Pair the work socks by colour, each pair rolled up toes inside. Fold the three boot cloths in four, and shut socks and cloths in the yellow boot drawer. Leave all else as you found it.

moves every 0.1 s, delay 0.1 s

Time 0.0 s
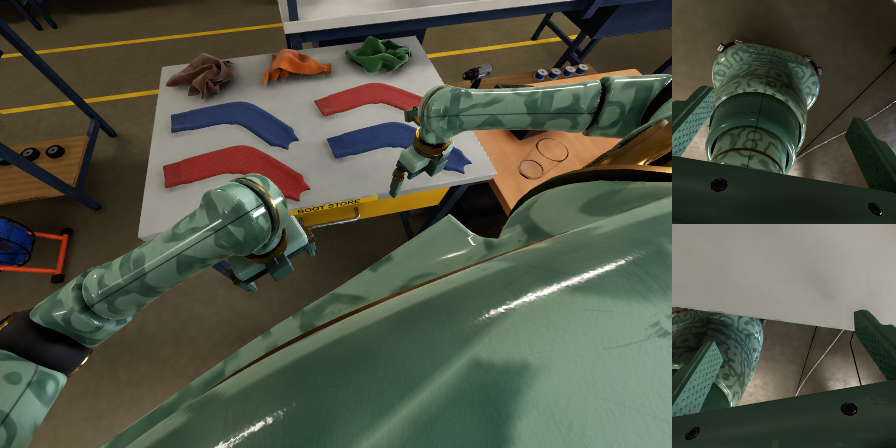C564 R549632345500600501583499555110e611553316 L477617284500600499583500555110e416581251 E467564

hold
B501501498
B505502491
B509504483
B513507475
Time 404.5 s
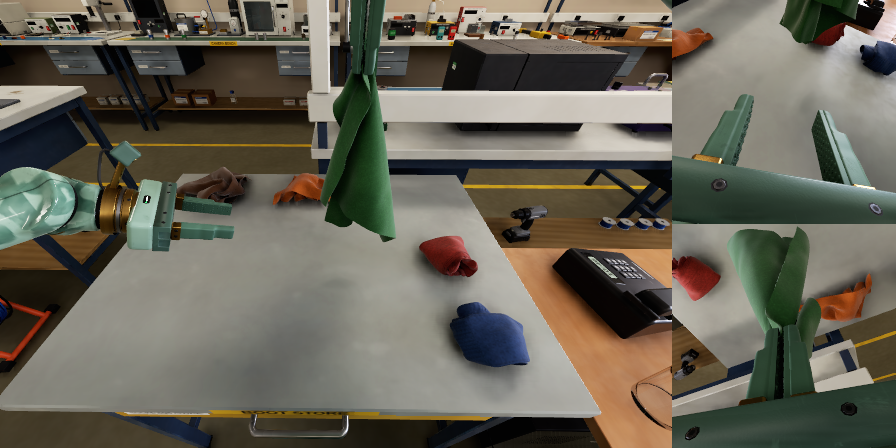C543 R509517338500597524401495517003e565499293 L457573330585542532535500406050e369546253 E500543

R501499499500502500500 L506497495501496499500
R500499499500504501500 L509496493501494499500
R500499499500505501500 L511495492501492498500
R500499499500506501500 L513494493501492498500
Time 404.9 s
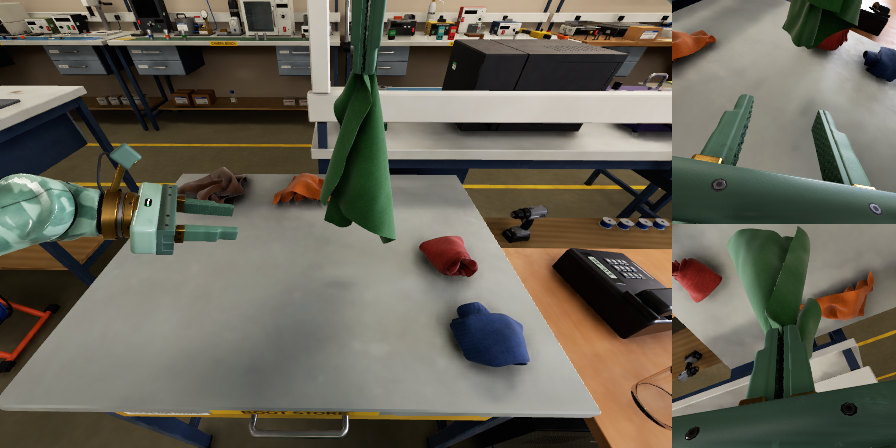C543 R509517338500597524402495521003e565498293 L460572328583541538542500409050e368544251 E500543

R500499499500506501500 L513494493501492498500
R500500500501505501500 L514494494501492498500
R500500500501505502500 L515493495501492498500
R501499499500505502500 L515493497501492499500
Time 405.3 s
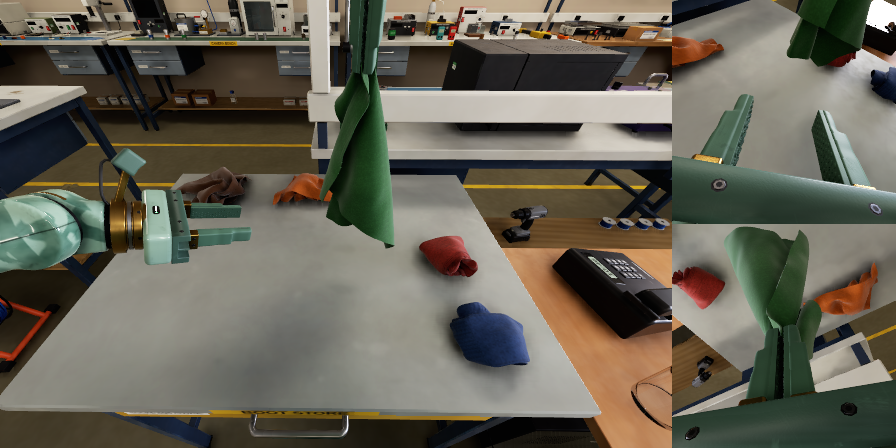C543 R509517338500597525405493529003e565498293 L466569326579538549553500415050e368542252 E500543

R501499499500506501500 L515493499502492499500
R500499499500506501500 L516493501502492498500
R500500499500505501500 L516492502502491497500
R500500500500505502500 L516492502502491497500
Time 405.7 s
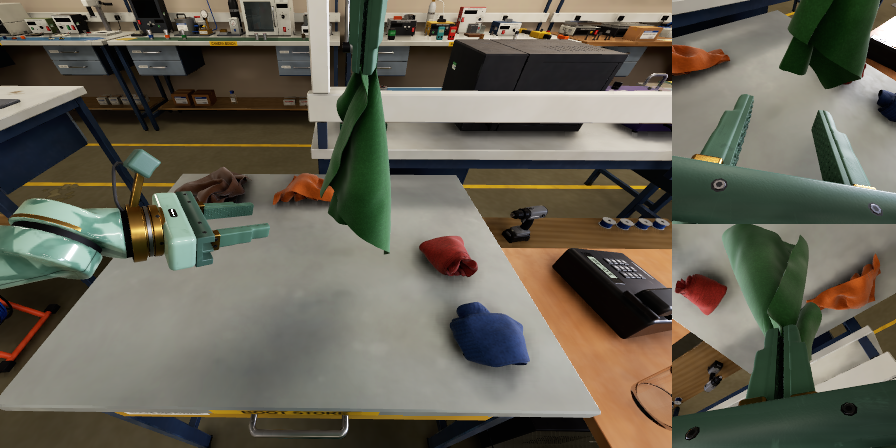C543 R509517338500597524408491537003e565497292 L473567325573535558562501422050e371546258 E500543

R500499500500506502500 L517492501502492497500
R500499499500506501500 L518492501502492497500
R500499499500505501500 L518491501503492498500
R501499499500505501500 L518491502503492498500
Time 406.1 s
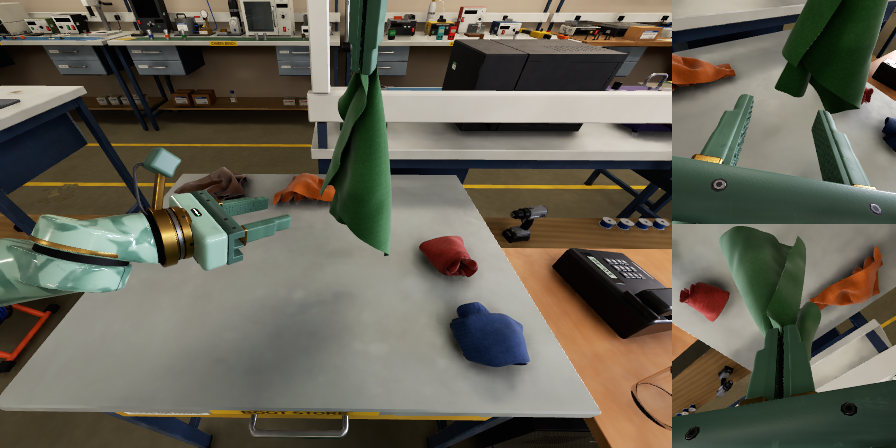C543 R509517338500597524411489544003e565496292 L479564326568531567570500429050e375551264 E500543

R501499499500505502500 L519492501502492498500e521511526
R500500499500504501500 L515494501501493498500e519508521
R500500499500503501500 L511495500501495498500e514505515
R499499499 L505497500501498499500e507504507
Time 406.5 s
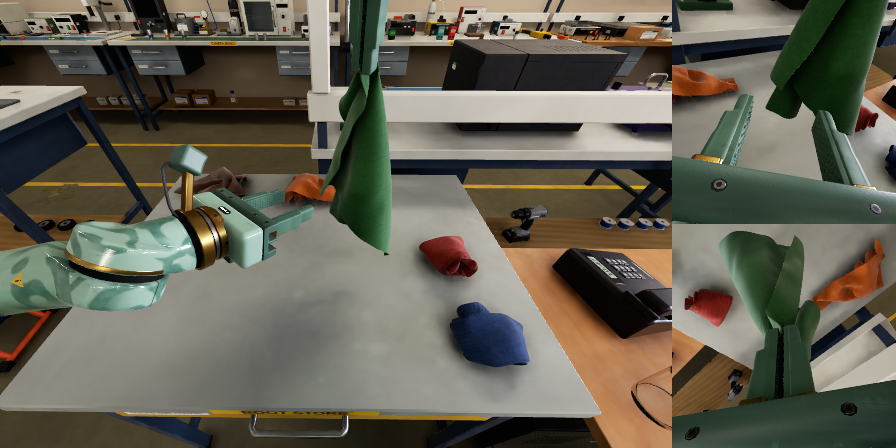C543 R509517338500597524414488550003e565496291 L487561327560527576578500438050e384557276 E500543

hold
hold
hold
hold
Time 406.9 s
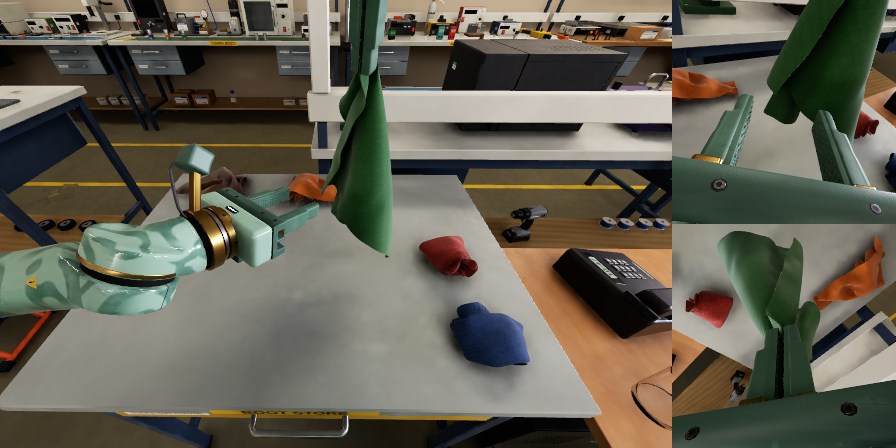C543 R509517338500597524415487551003e565495291 L488560327559526576579500439050e385557276 E500543

hold
hold
hold
hold
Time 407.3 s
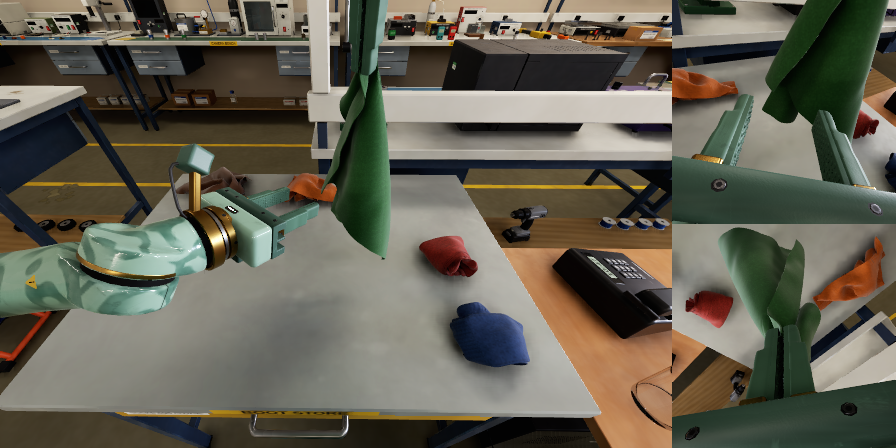C543 R509517338500597524415487551003e565495291 L488560327559526576579500439050e385557276 E500543

hold
hold
hold
hold
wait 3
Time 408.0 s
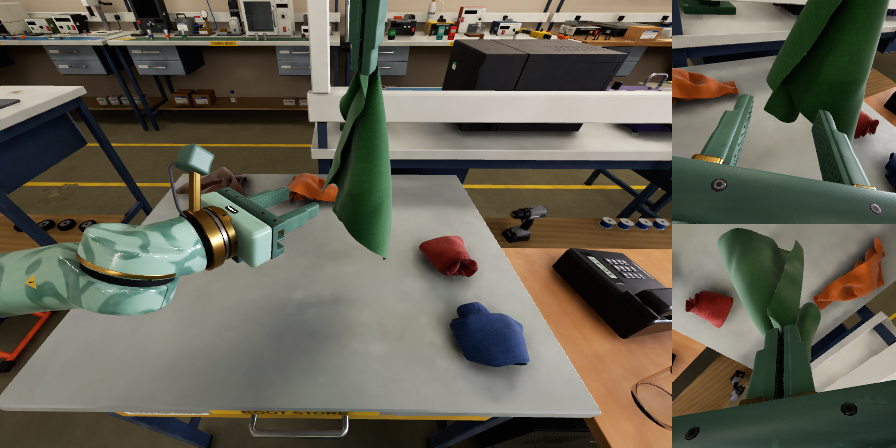C543 R509517338500597524415487551003e565495291 L488560327559526576579500439050e385557276 E500543

hold
hold
hold
hold
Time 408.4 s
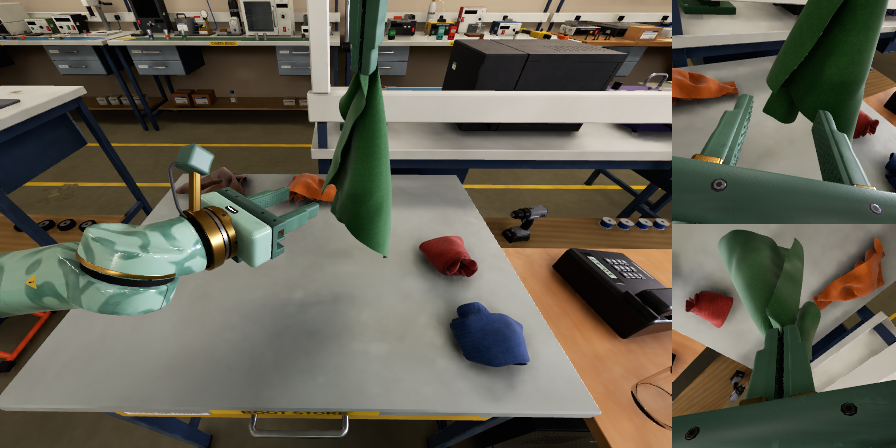C543 R509517338500597524415487551003e565495291 L488560327559526576579500439050e385557276 E500543

hold
hold
hold
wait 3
L503501503
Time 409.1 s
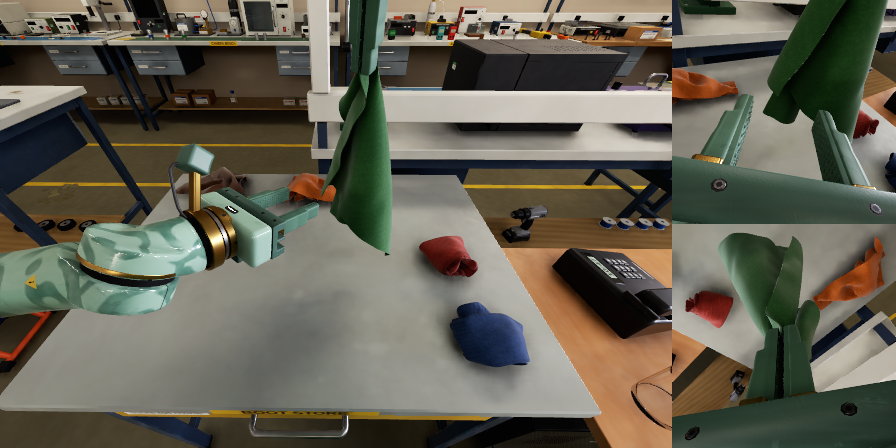C543 R509517338500597524415487551003e565495291 L488560327559526576579500439050e385557276 E500543

L507502508
L510503513
L512504516
L513504517
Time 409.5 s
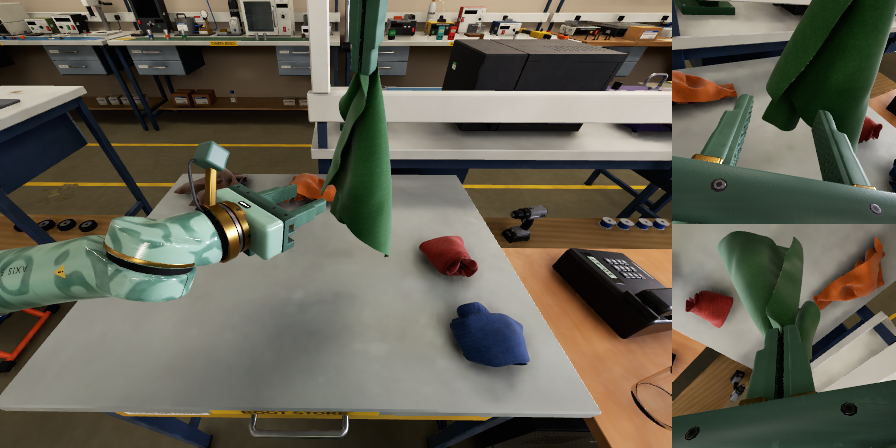C543 R509517338500597524415487551003e565495291 L491561332559526576579500439050e387558278 E500543

L513504516
L513504516
L512504516
L509503513
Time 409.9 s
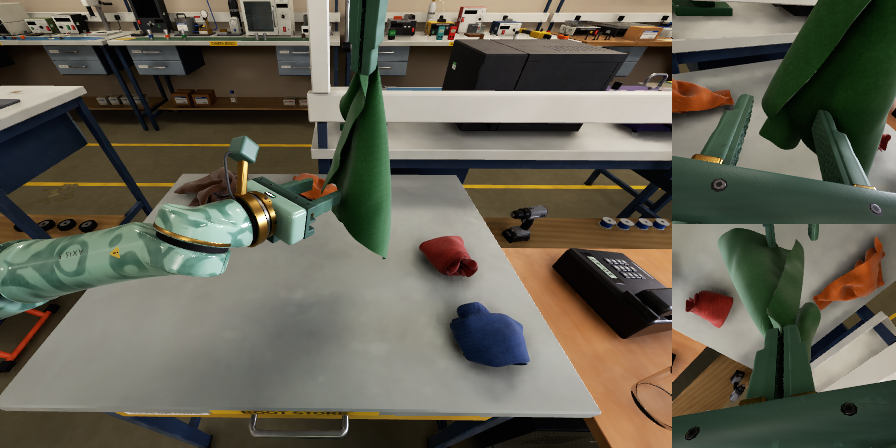C543 R509517338500597524415487551003e565495291 L498564340559526576579500439050e395561284 E500543

L506502508
L503501503
L501500501
hold
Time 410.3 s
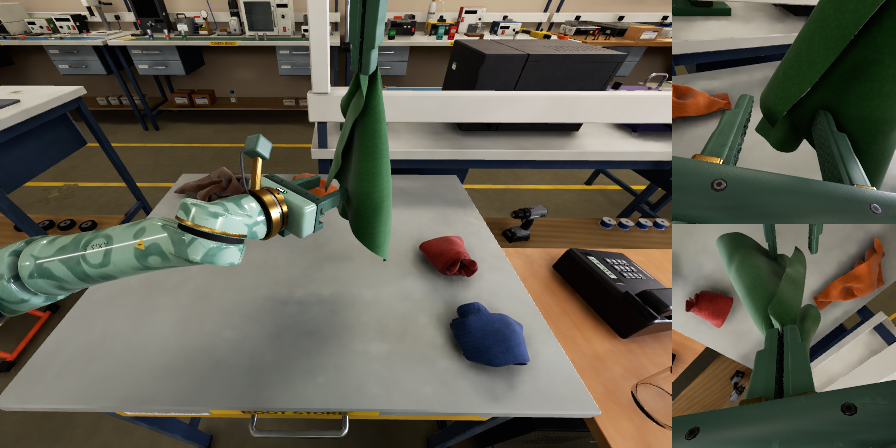C543 R509517337500597524415487551003e565495291 L499565343559526576579500439050e397562286 E500543

L500499499
hold
hold
hold
hold
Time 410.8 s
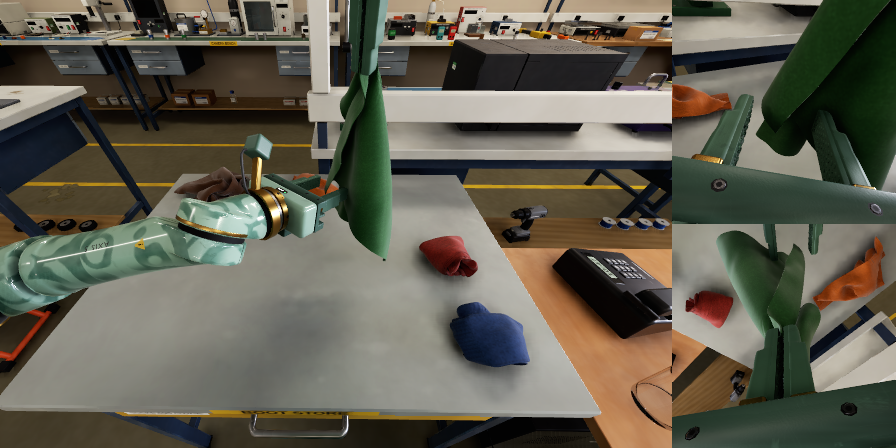C543 R509517338500597524415487551003e565495291 L499564343559526576579500439050e397562286 E500543

hold
hold
hold
hold
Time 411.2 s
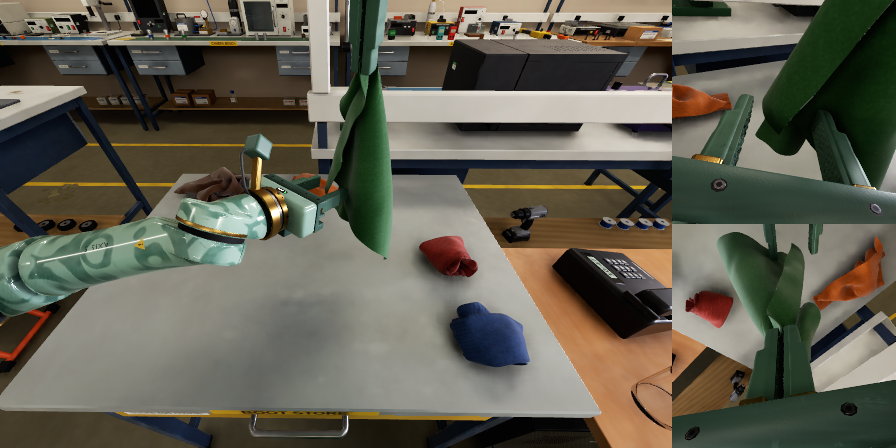C543 R509517338500597524415487551003e565495291 L499564343559526576579500439050e397562286 E500543

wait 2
L500499499500500500460
L500499499500500500460
L500499500500500500464
hold
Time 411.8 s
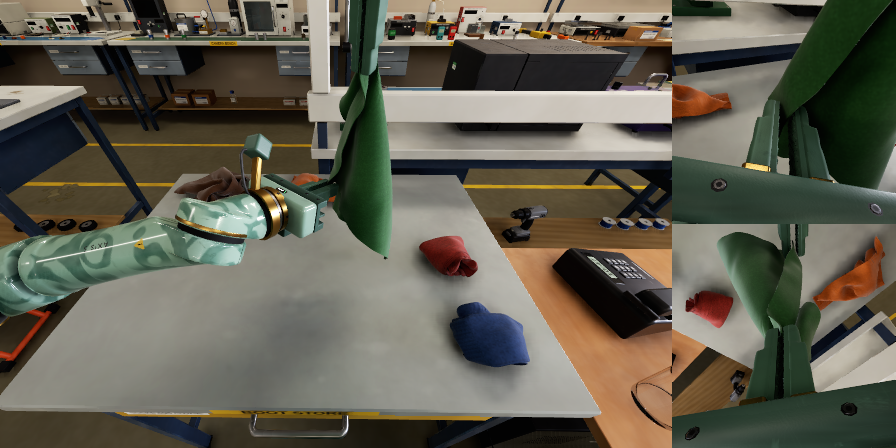C543 R509517338500597524415487551003e565495291 L499564343559526576579500439002e397562286 E500543

hold
hold
hold
hold
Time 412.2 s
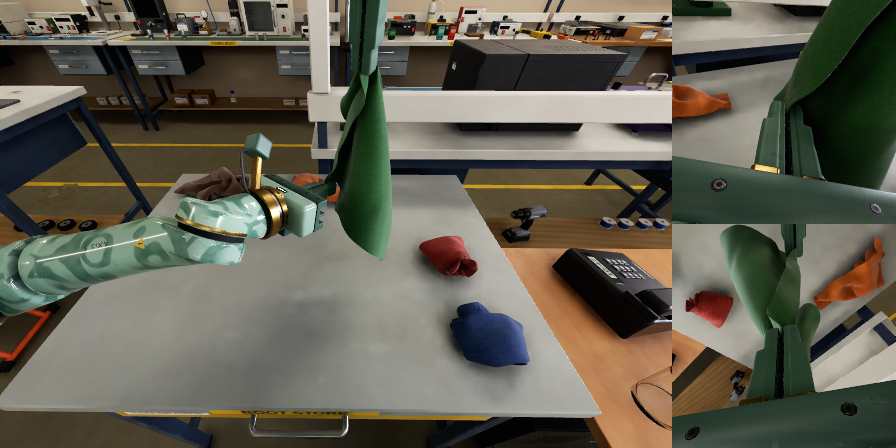C543 R509517338500597524415487551003e565495291 L499564343559526576579500439002e397561286 E500543

hold
hold
hold
hold
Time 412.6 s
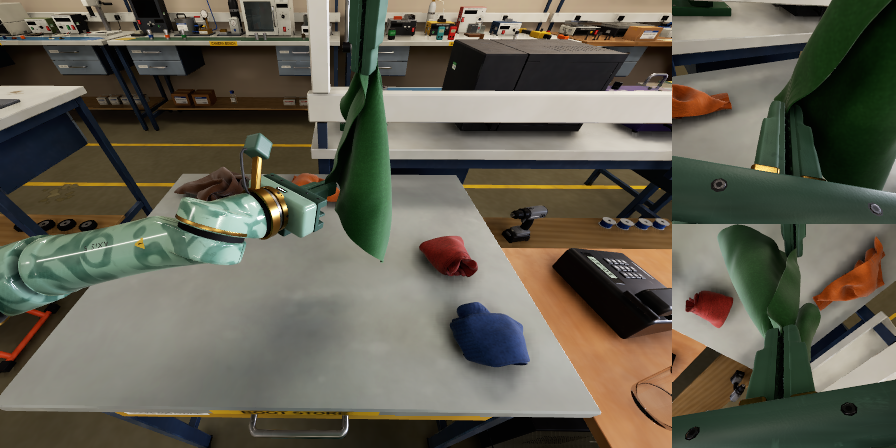C543 R509517338500597524415487551003e565495291 L499564343559526576579500439002e397561286 E500543

hold
hold
hold
hold
